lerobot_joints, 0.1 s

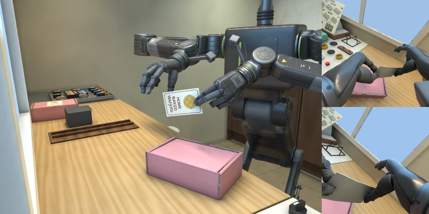R joints 96 38 -98 114 23 -74 92, 569 -102 1070, 51 2 -86, 86 -1 51, 96, tips 17 -11 123, 24 100 125, 6 101 125, -10 40 66, -21 39 60. L joints 65 36 -68 121 25 -65 122, 501 -7 1055, 27 -77 -58, -94 -33 0, 0, tips 14 -41 124, 18 -50 125, 8 -51 124, -10 -43 56, -22 -42 51. Torso joints 318. Base. Camera 1127 376 1223, -74 -62 -24, -64 77 -3
{"right_j1.pos": 95.8, "right_j2.pos": 37.8, "right_j3.pos": -97.5, "right_j4.pos": 114.3, "right_j5.pos": 22.9, "right_j6.pos": -74.4, "right_j7.pos": 91.7, "right_grip.pos": 100, "right_thumb_x.pos": 17.1, "right_thumb_y.pos": -11.2, "right_thumb_z.pos": 123.4, "right_index_x.pos": 23.7, "right_index_y.pos": 100.1, "right_index_z.pos": 125.1, "right_middle_x.pos": 6.4, "right_middle_y.pos": 101.4, "right_middle_z.pos": 125.2, "right_ring_x.pos": -9.7, "right_ring_y.pos": 40.2, "right_ring_z.pos": 66.1, "right_little_x.pos": -21.0, "right_little_y.pos": 39.3, "right_little_z.pos": 59.6, "left_j1.pos": 65.3, "left_j2.pos": 35.8, "left_j3.pos": -68.1, "left_j4.pos": 120.6, "left_j5.pos": 25.4, "left_j6.pos": -65.3, "left_j7.pos": 122.0, "left_grip.pos": 0, "left_thumb_x.pos": 13.8, "left_thumb_y.pos": -41.0, "left_thumb_z.pos": 123.9, "left_index_x.pos": 18.2, "left_index_y.pos": -50.0, "left_index_z.pos": 125.3, "left_middle_x.pos": 8.1, "left_middle_y.pos": -51.0, "left_middle_z.pos": 123.9, "left_ring_x.pos": -10.4, "left_ring_y.pos": -42.6, "left_ring_z.pos": 55.7, "left_little_x.pos": -22.0, "left_little_y.pos": -41.8, "left_little_z.pos": 50.7, "t1.pos": 317.7, "forward.pos": 0.0, "left.pos": 0.0, "turn_left.pos": 0.0}

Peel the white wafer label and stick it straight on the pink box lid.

{"right_j1.pos": 94.4, "right_j2.pos": 41.4, "right_j3.pos": -95.8, "right_j4.pos": 114.5, "right_j5.pos": 24.9, "right_j6.pos": -66.9, "right_j7.pos": 91.5, "right_grip.pos": 91, "right_thumb_x.pos": 15.1, "right_thumb_y.pos": -1.2, "right_thumb_z.pos": 125.4, "right_index_x.pos": 23.7, "right_index_y.pos": 97.1, "right_index_z.pos": 126.1, "right_middle_x.pos": 6.4, "right_middle_y.pos": 100.4, "right_middle_z.pos": 125.2, "right_ring_x.pos": -9.8, "right_ring_y.pos": 40.2, "right_ring_z.pos": 64.1, "right_little_x.pos": -21.0, "right_little_y.pos": 39.3, "right_little_z.pos": 57.6, "left_j1.pos": 62.6, "left_j2.pos": 36.7, "left_j3.pos": -67.5, "left_j4.pos": 121.0, "left_j5.pos": 22.5, "left_j6.pos": -62.3, "left_j7.pos": 123.7, "left_grip.pos": 0, "left_thumb_x.pos": 18.6, "left_thumb_y.pos": -67.9, "left_thumb_z.pos": 111.0, "left_index_x.pos": 19.0, "left_index_y.pos": -35.9, "left_index_z.pos": 118.5, "left_middle_x.pos": 5.5, "left_middle_y.pos": -40.8, "left_middle_z.pos": 118.5, "left_ring_x.pos": -10.6, "left_ring_y.pos": -42.9, "left_ring_z.pos": 55.4, "left_little_x.pos": -21.4, "left_little_y.pos": -41.0, "left_little_z.pos": 51.3, "t1.pos": 317.7, "forward.pos": 0.0, "left.pos": -0.1, "turn_left.pos": 0.0}
